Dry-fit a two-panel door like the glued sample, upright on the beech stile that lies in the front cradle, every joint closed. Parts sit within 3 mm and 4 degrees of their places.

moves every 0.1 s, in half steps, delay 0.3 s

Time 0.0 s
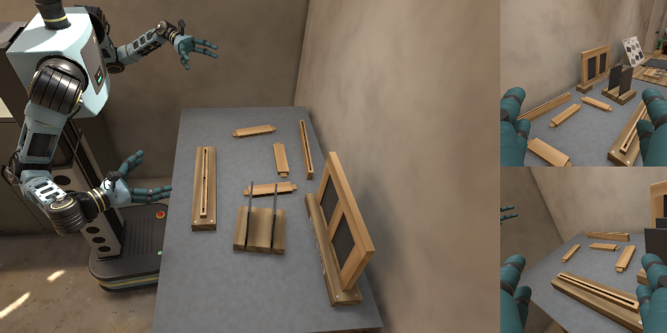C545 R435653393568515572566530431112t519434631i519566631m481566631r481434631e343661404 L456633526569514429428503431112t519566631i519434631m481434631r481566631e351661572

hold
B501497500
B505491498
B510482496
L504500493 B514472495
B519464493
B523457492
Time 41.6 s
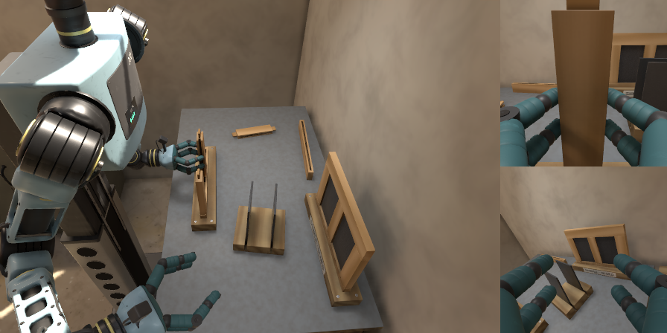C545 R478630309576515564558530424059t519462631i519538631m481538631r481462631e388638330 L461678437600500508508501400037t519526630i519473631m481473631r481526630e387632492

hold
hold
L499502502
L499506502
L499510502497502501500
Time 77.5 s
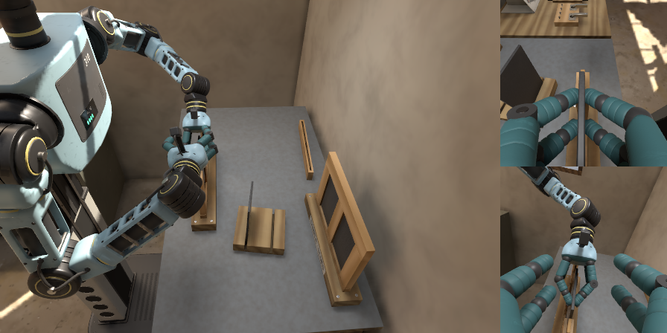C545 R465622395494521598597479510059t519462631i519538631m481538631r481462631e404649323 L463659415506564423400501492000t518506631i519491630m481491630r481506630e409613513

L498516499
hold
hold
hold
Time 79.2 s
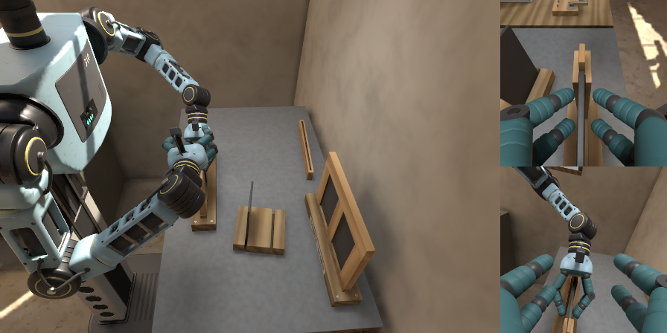C545 R465622395494521598597479510059t519462631i519538631m481538631r481462631e404649323 L463667415507565424400501492019t518518631i519482631m481482631r481518631e408616511

L502440511500502500500m500501500r500499500
L516438501499504502500t500499500m500501500
L535444488501508503500e541502489
L557460469501510503500
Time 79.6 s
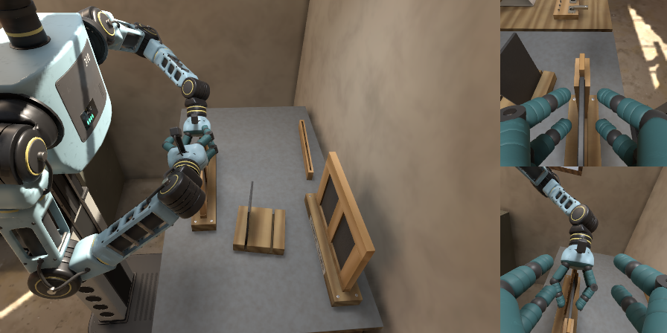C545 R465622395494521598597479510059t519462631i519538631m481538631r481462631e404649323 L463662417507565424400501492025t518521631i519480631m481479631r481521631e408613513

L575480454501512503500
L586502440501514503500
L594518433499514502500
L597528428500514500500
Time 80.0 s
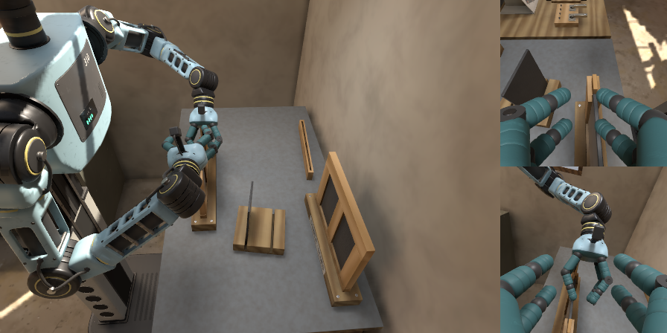C545 R465622395494521598597479510059t519462631i519538631m481538631r481462631e404649323 L470653415502565424400500497024t518520631i519479631m481480631r481520631e413613512

L598532426498512499500
L594528429499510497500
L585524432501506498500
L570516443501504498500
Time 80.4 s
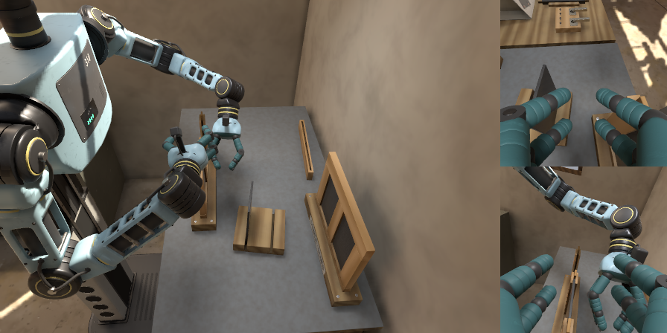C545 R465622395494521598597480510059t519462631i519538631m481538631r481462631e404649323 L486656404494564424400498506024t518520631i519479631m481480631r481520631e429621498

L552510455
L532506471501502498500
hold
L505502496
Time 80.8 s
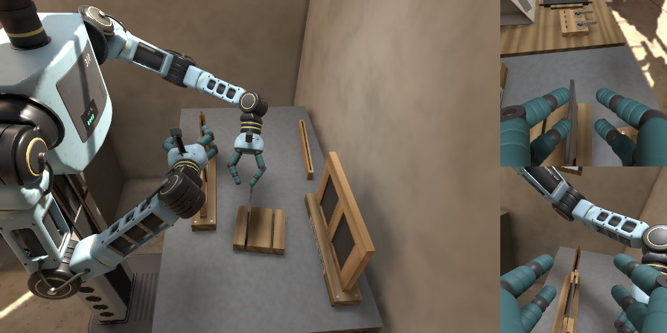C545 R465622395494521598597480510059t519462631i519538631m481538631r481462631e404649323 L500660393490564424401498511024t518520631i519479631m481480631r481520631e442623482

L500500500498498499500
hold
hold
L498506499
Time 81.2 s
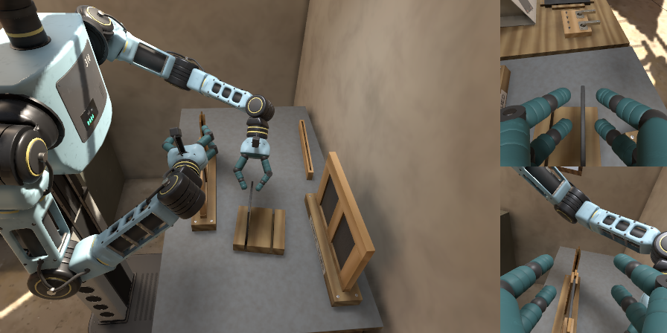C545 R465622395494521598597479510059t519462631i519538631m481538631r481462631e404649323 L503660390490564424401498512024t518520631i519479631m481480631r481520631e445623476

L498516496t500497500i500503500m500503500r500497500
L496532492t500493498i500510497m500511496r500489497
L493544488t500498500i500503500m500502500r500498500
L495552487t500492497i500512496m500513495r500488495
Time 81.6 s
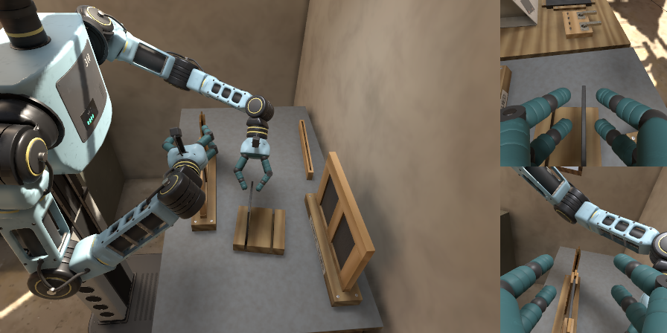C545 R465622395494521598597479510059t519462631i519538631m481538631r481462631e404649323 L503661390490564424401498511024t518520631i519479631m481480631r481520631e445623476

L494552484t500502501i500498501m500497501r500503501
L496550485
L496544485i500494503
L497534491
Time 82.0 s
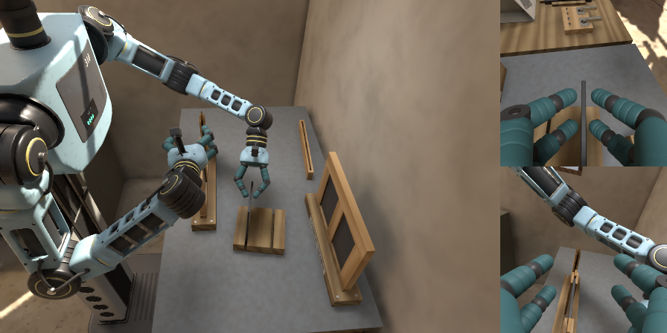C545 R465622395494521598597479510059t519462631i519538631m481538631r481462631e404649323 L502667389490564424401498511013t518515630i519486629m481486630r481514630e444625474

L497522493m500498501
L498512496
hold
hold
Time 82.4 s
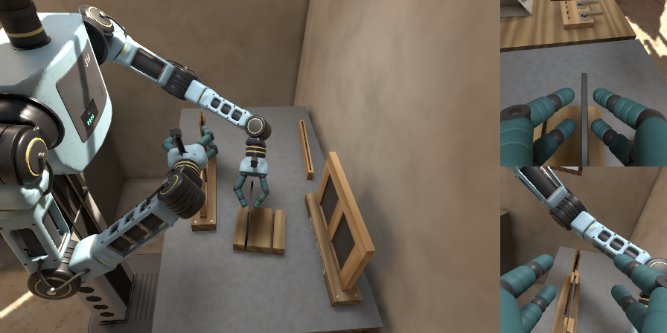C545 R465622395494521598597479510059t519462631i519538631m481538631r481462631e404649323 L502675386490564423401498511018t518517631i519483631m481484630r481516631e444627470

Lt500496500i500506499m500505500r500496500
hold
Lt500495500i500506500m500505500
L497498501t500495500i500505500m500505500r500496500
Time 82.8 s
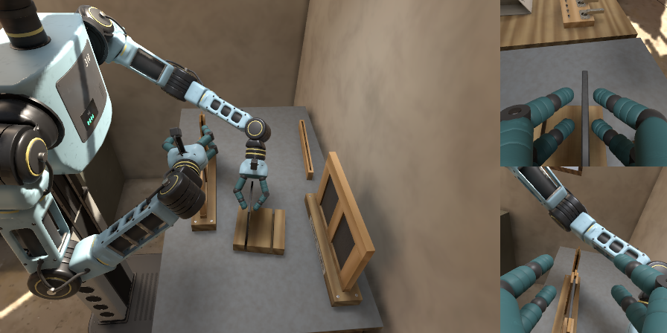C545 R465622395494521598597479510059t519462631i519538631m481538631r481462631e404649323 L502676386490564424401498511018t518517631i519482631m481483631r481516631e444627469

Lt500495500i500504500m500505500r500496500
Lt500495500i500505500m500505500
Lt501500500i500501500m500505500r500496500
Lt500499499i500502499m500502499r500499500
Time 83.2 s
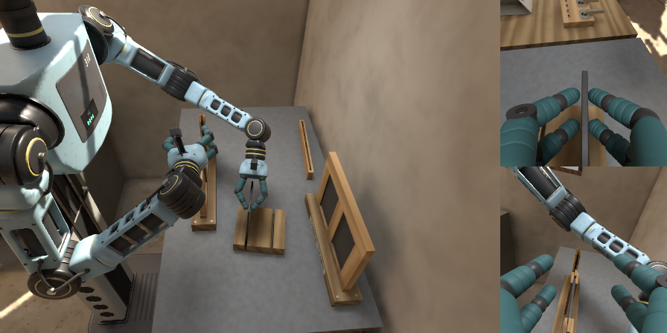C545 R465622395494521598597479510059t519462631i519538631m481538631r481462631e404649323 L502676386490564424401498511005t518511631i519489631m481489631r481512631e444627469

Lt500488494i500518491m500517491r500484492
Lt500477487i500532479m500531479r500469480
L497498501t500472482i500539469m500539469r500461470
L497488501
L497472501r500463471
L499448502e511482519
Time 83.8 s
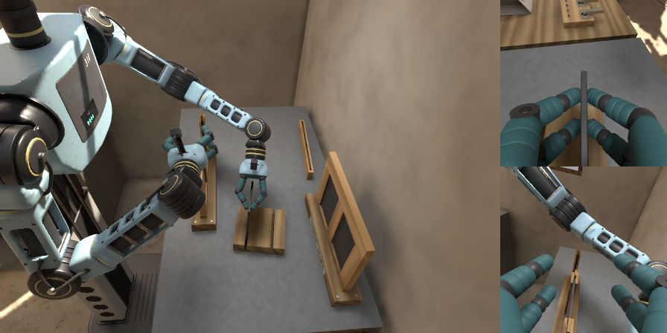C545 R465622395494521598597480510059t519462631i519538631m481538631r481462631e404649323 L502676386491564424401498511000t518508630i519492631m481492631r481509630e444627469

L499430502
L499430502
L497446501
L498466499500500500500
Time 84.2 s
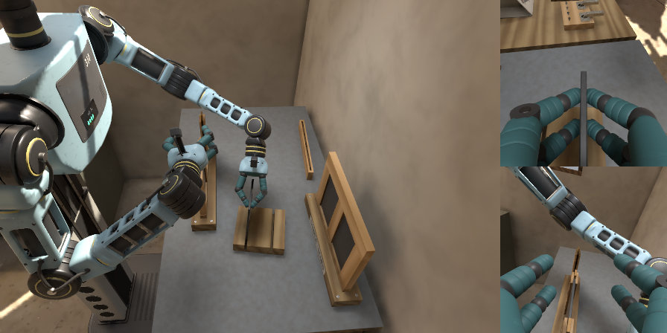C545 R465622395494521598597480510059t519462631i519538631m481538631r481462631e404649323 L502673386491564424401498511000t518507630i519492630m481493630r481508630e444627470

hold
hold
hold
L497498501
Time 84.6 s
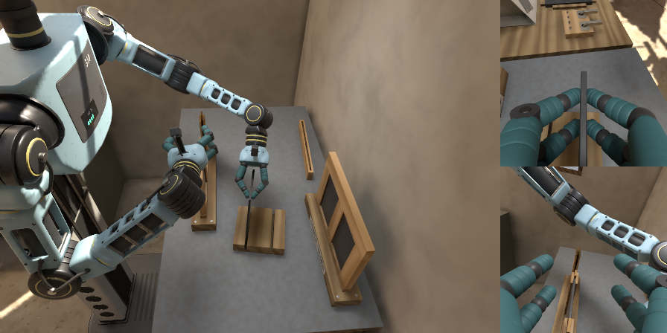C545 R465622395494521598597480510059t519462631i519538631m481538631r481462631e404649323 L502663386491564424401498511000t518507630i519492630m481493630r481508630e446624473

hold
L494496506
L489490517501498498500
L478476533502498497500
L463462555503496495500
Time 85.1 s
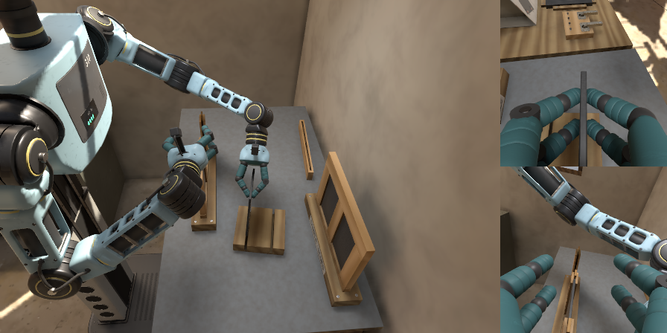C545 R465622395494521598597479510059t519462631i519538631m481538631r481462631e404649323 L502663386491564424401498511000t518507630i519492630m481493630r481508630e446623474

L452448574506494494500
L443434587507494493500
L438426591507494493500
L436422592507494493500
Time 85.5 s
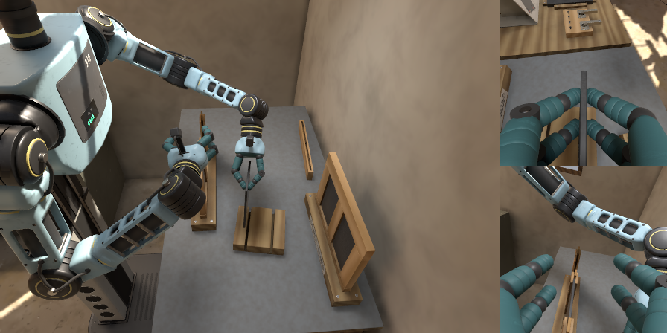C545 R465622395494521598597480510059t519462631i519538631m481538631r481462631e404649323 L499659392494565425400500508000t518507630i519492630m481493630r481508630e443623480

L435418589507492493500t500475484m500538469
L436416587506492494500
L434412586505492496500e429432583
L434408586505494496500e426420578
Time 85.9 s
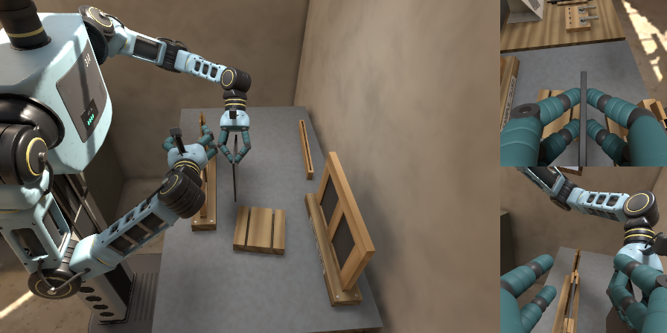C545 R465622395494521598597480510059t519462631i519538631m481538631r481462631e404649323 L489647407501569427400505504000t518507630i519492630m481493630r481508630e434619496

L434408586504494498500
L436412584501494498500
L438418584499494502500
L437424586497496505500
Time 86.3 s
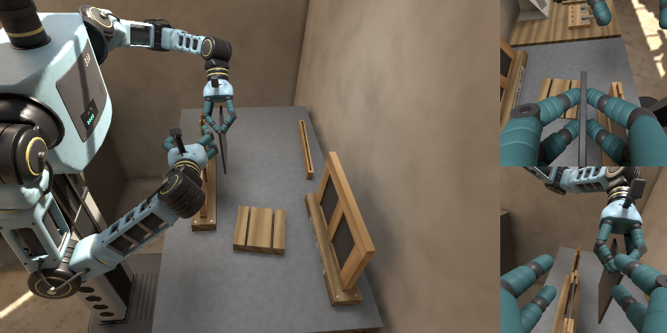C545 R465622395494521598597479510059t519462631i519538631m481538631r481462631e404649323 L479632422508571430400509498000t518507630i519492630m481493630r481508630e422608511

L442436586493496507500
L444450586488498511500
L456470576485498512500
L467492560486500510500
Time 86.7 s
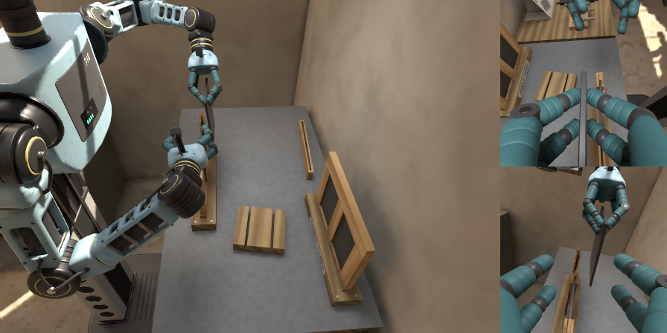C545 R465622395494521598597479511059t519462631i519538631m481538631r481462631e404649323 L469619437510570430401508494000t518507630i519492630m481493630r481508630e405590521

L479510541488500507500
L490518522
L494514508
hold
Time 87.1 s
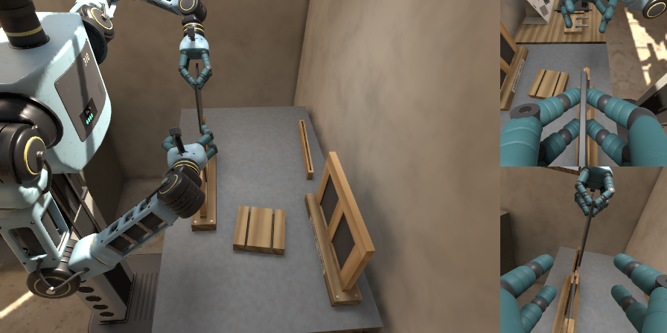C545 R464622395494521598597479510059t519462631i519538631m481538631r481462631e404649323 L462615449507565425400502493000t518507630i519492630m481493630r481508630e389570521

L497502498502500501500
hold
hold
hold
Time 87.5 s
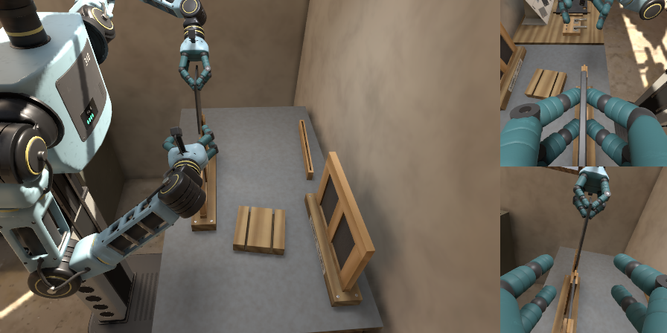C545 R465622395494521598597480510059t519462631i519538631m481538631r481462631e404649323 L461617451506564423400501493000t518507630i519492630m481493630r481508630e388568520

L498500499501500498500
hold
L497504498502498497500
L497510498502498497500t500475485r500463470
L497518498
L497524498
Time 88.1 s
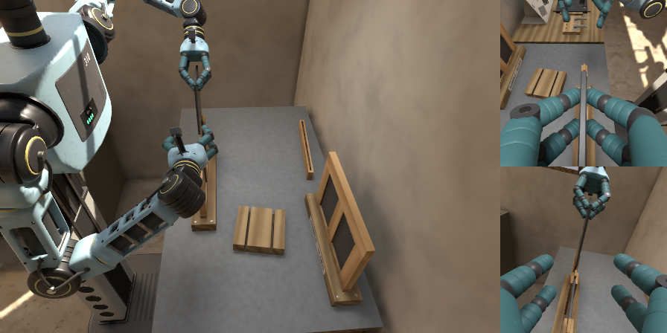C545 R465622395494521598597480510059t519462631i519538631m481538631r481462631e404649323 L461617451506564424400501493000t518507630i519492630m481493630r481508630e388568520

L497522498501500498500
L498516499
L497510498
L497504498
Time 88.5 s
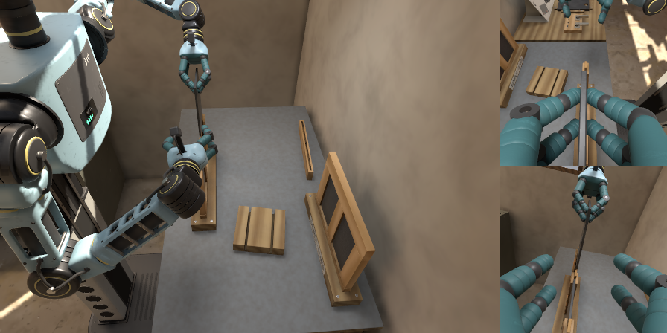C545 R465622395494521598597479510059t519462631i519538631m481538631r481462631e404649323 L461620451508565424400502492000t518507630i519492630m481493630r481508630e388568520

hold
hold
L498500496
L498504496
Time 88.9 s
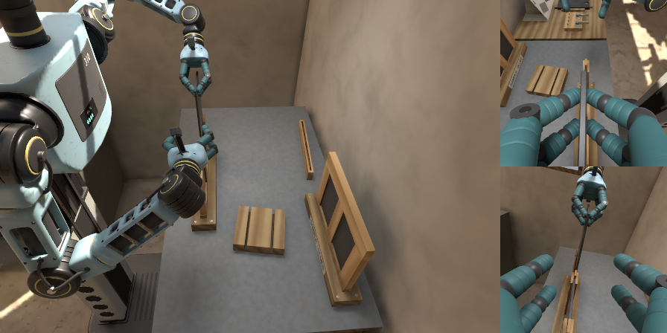C545 R465622395494521598597480510059t519462631i519538631m481538631r481462631e404649323 L461622451508565424400503492000t518507630i519492630m481493630r481508630e388568521

L498512496
L498518496
L498518496
L499514497
L498508499
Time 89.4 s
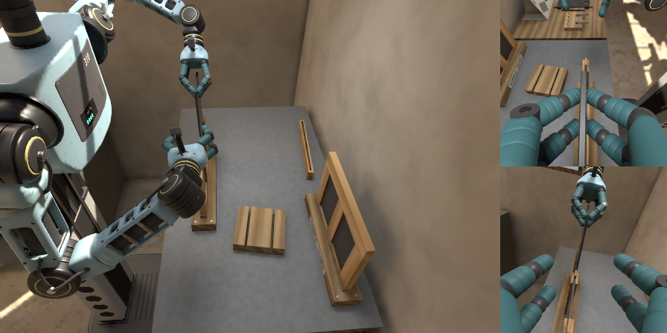C545 R465622395494521598597480510059t519462631i519538631m481538631r481462631e404649323 L461623451508565424400503492000t518507630i519492630m481493630r481508630e388568521

hold
hold
L497500498
hold
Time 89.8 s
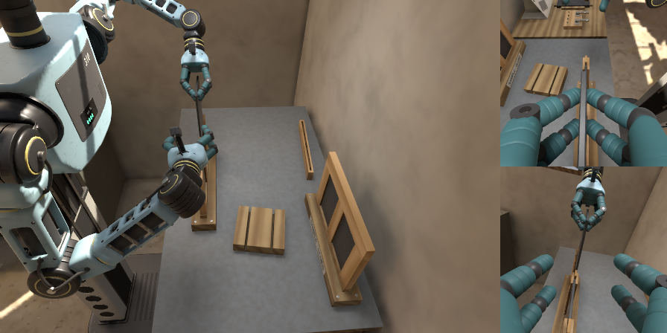C545 R465622395494521598597479510059t519462631i519538631m481538631r481462631e404649323 L461626450508565424400503492000t518507630i519492630m481493630r481508630e389570521

hold
L497512498
L497528498
L498550496
L499568497
L498580499500498500500
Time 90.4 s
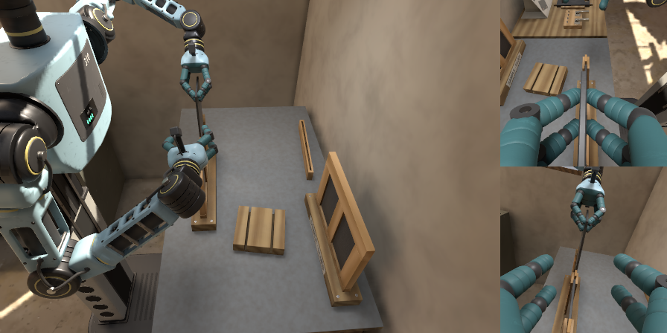C545 R465622395494521598597479510059t519462631i519538631m481538631r481462631e404649323 L461627451508565424400503492000t518507630i519492630m481493630r481508630e389570521

L498584499
L497586498t500476486i501538469m501538468r501463469
L497586498
L497584498
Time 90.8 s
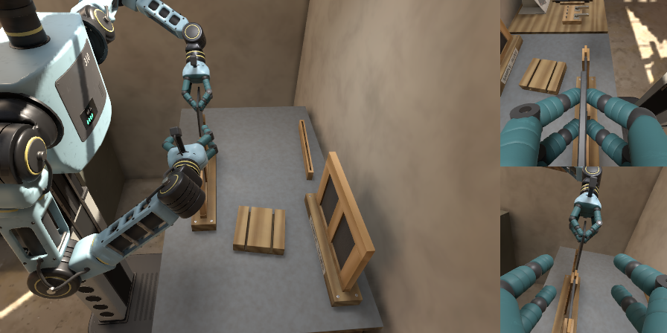C545 R465622395494521598597480510059t519462631i519538631m481538631r481462631e404649323 L461637450508564424400503492000t518507630i519492630m481493630r481508630e392574522

L496582499
L497576498
L497568498
L497552498
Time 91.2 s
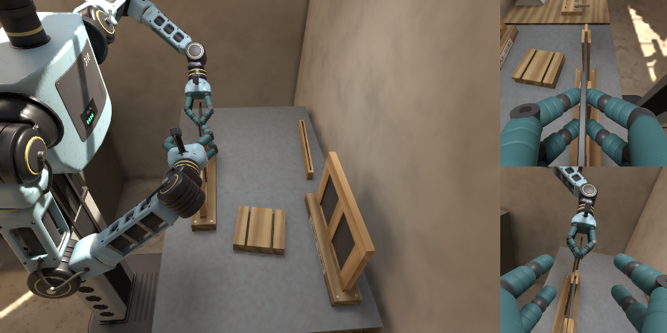C545 R465622395494521598597479510059t519462631i519538631m481538631r481462631e404649323 L461652450508564424400502491000t518508630i519492630m481493630r481508630e395582522

L498538499
L498524499
L498516499
L497508498
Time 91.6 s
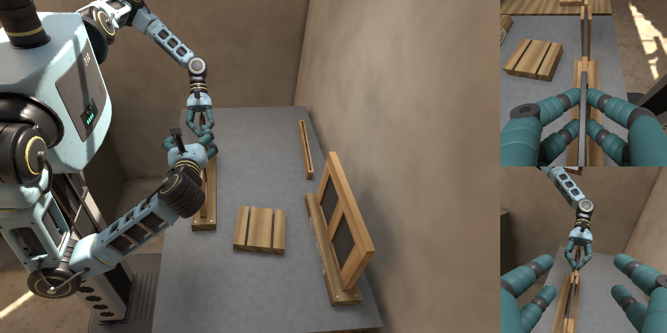C545 R465622395494521598597480510059t519462631i519538631m481538631r481462631e404649323 L461664450508564424400502491000t518508630i519492630m481493630r481508630e398589522

hold
hold
hold
Lt500482490i501531479m501531478r501470479
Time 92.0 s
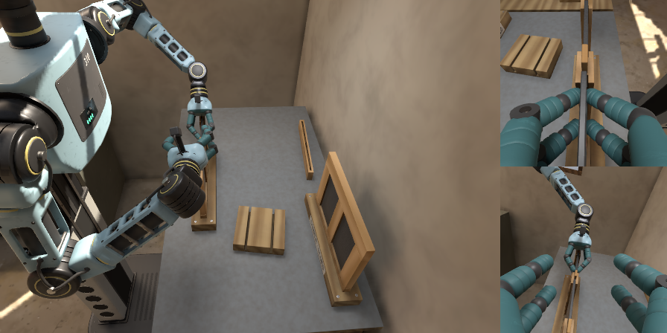C545 R465622395494521598597479510059t519462631i519538631m481538631r481462631e404649323 L461667450509564424400503491000t518507630i519492630m481493630r481508630e398591521

Lt500494497i500512494m500512494r500489494
Lt500501500i500499500m500499500r500501500
Lt500503500i500497500m500497500r500503500
Lt500504500i500496500m500496500r500504500
hold
Li500498500m500498500
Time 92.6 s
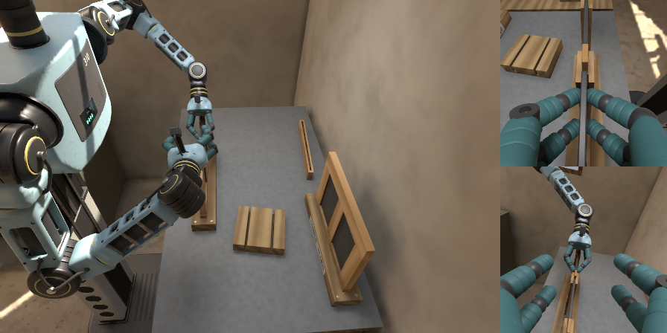C545 R465622395494521598597479510059t519462631i519538631m481538631r481462631e404649323 L461667450509565424400503491001t519509630i519491631m481492631r481509630e398591521

Lt500502500i500497500m500497500r500502500
Lt500507501i500492500m500492500r500507501
L497494501t500508501i500492500m500492500r500507501
L498484503r500506501
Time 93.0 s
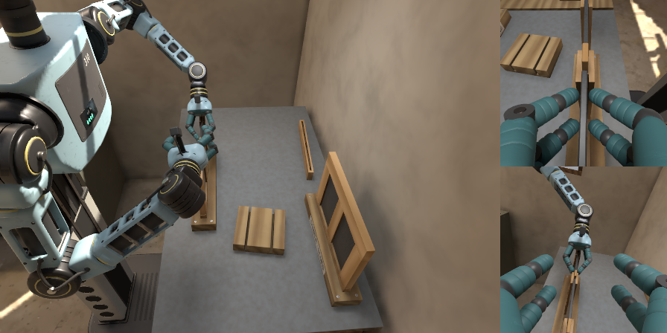C545 R465622395494521598597479510059t519462631i519538631m481538631r481462631e404649323 L461668450509565425400503491009t519513630i519488631m481488631r481513630e398591521

L497468508
L497452512t500506500i500494500m500494500r500507500
L496442517500502500500t500507500i500492500m500492500r500508500
L494438520500504500500r500507500
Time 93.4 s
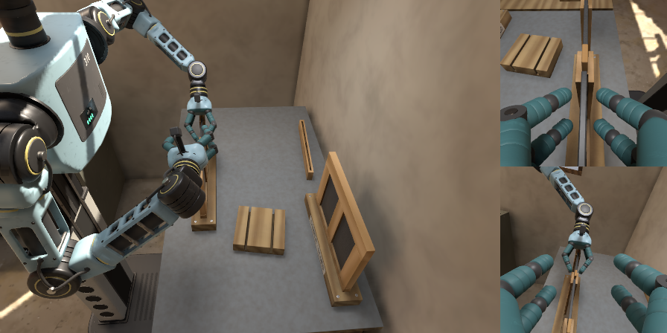C545 R465622395494521598597480510059t519462631i519538631m481538631r481462631e404649323 L461666451509565424400503491024t519520631i519480631m481480631r481519631e398591521

L494442527503512499500
L494446537506522499500
L494456549508532498500t500501500
L493464560511538498500
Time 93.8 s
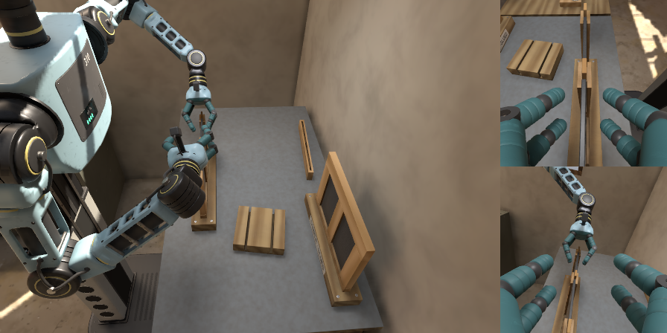C545 R465622395494521598597479510059t519462631i519538631m481538631r481462631e404649323 L460657454508565425400503492038t519527631i519473631m481473631r481527631e396584522

L490474568514542497500
L491480574514544497500
L492490576514544497500
L492500576514542497500
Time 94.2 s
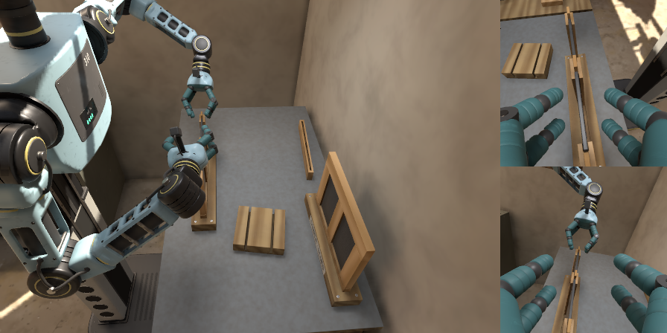C545 R465622395494521598597480510059t519462631i519538631m481538631r481462631e404649323 L459650463496569428401504510040t519528631i519472631m481472631r481528631e395580522

L494512580514542497500
L496524584515542496500
L499538584515544496500
L501548580516544494500
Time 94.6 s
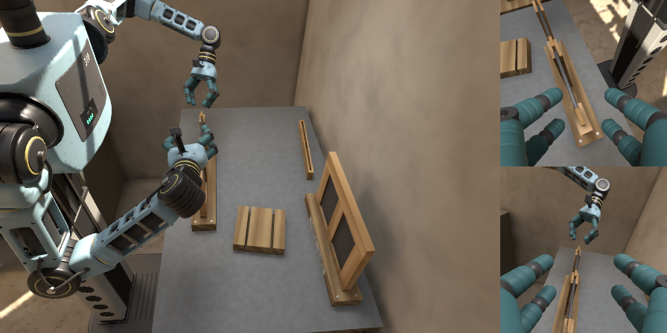C545 R465622395494521598597479510059t519462631i519538631m481538631r481462631e404649323 L458649476480574436406505534040t519528631i519472631m481472631r481528631e397582522

L507560572516544494500
L510568564517544492500
L513574555517544492500
L516576544517544492500
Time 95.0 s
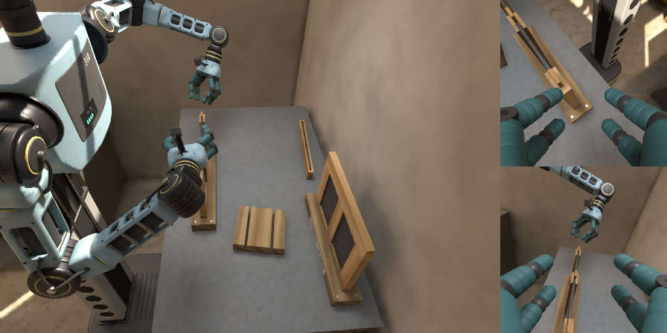C545 R465622395494521598597479510059t519462631i519538631m481538631r481462631e404649323 L458655491469580448417504556040t519528631i519472631m481472631r481528631e401589521

L519576532516544491500e542544480
L520574521517542490500
L523568513517542490500
L522562507516538491500
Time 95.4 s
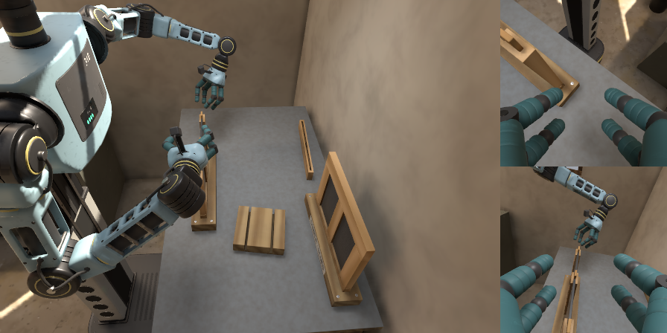C545 R465622395494521598597479510059t519462631i519538631m481538631r481462631e404649323 L460667501461585464434502575040t519528631i519472631m481472631r481528631e407599519

L517550504513532492500
L512536501512524493500
L506520499
hold
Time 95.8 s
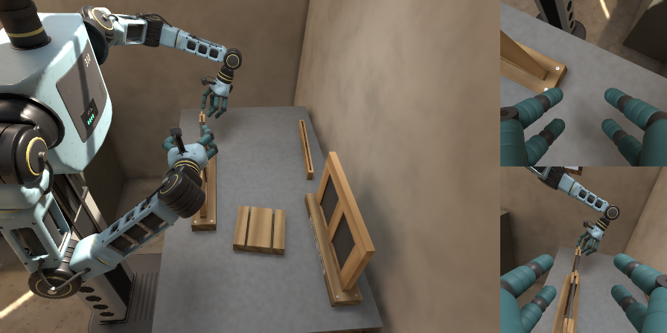C545 R465622395494521598597480510059t519462631i519538631m481538631r481462631e404649323 L464677503459588478451499587040t519528631i519472631m481472631r481528631e413605516

L499502497501502498500
hold
hold
hold
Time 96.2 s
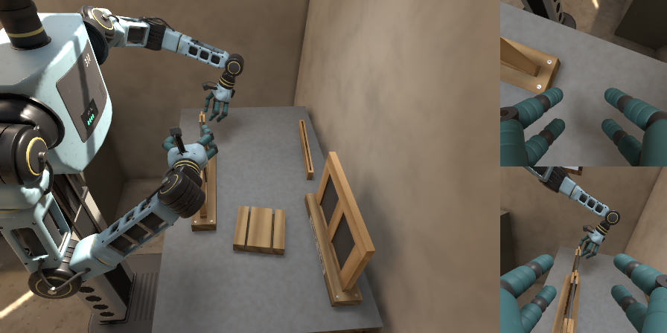C545 R465622395494521598597479510059t519462631i519538631m481538631r481462631e404649323 L465682504459590486460496591040t519528631i519472631m481472631r481528631e415607514

B501501497
B502504488
B504509475
B506514462
B508518451
B510521441
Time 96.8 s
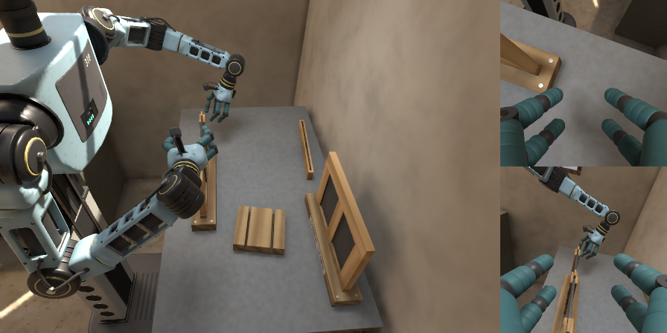C545 R465622395495521598597479510059t519462631i519538631m481538631r481462631e403649323 L466682504459590486461496592040t519528631i519472631m481472631r481528631e418607514

B511524434
B512525429
B513526426
B513526426
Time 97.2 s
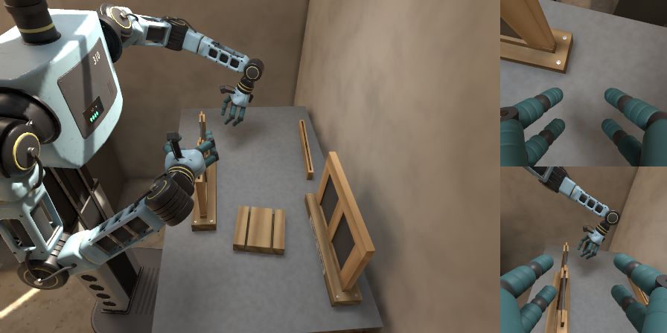C545 R467622390509521597598479495059t519462631i519538631m481538631r481462631e396649328 L485682498458590493475496597040t519528631i519472631m481472631r481528631e438607515

B512525429
B511523433
B510521440
B509518450
